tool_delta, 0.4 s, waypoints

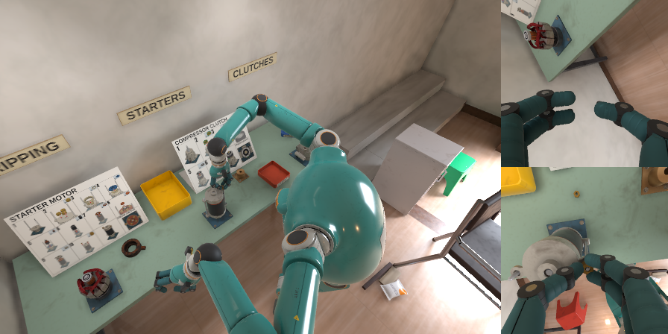R -127 893 716, 0 100 0, 82 0 57, 1, tips 0 -9 145, 12 8 146, -12 9 146. L -253 845 268, -60 79 -9, 80 60 0, 20, tips 0 19 130, 12 -18 131, -12 -18 131. Base. Camera 1087, 0 73 68, 100 0 0

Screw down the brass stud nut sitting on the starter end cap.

R502502499500500600499t500516492i500488495m500489495 L500501500t500500500i500499500m500500500 B500500500
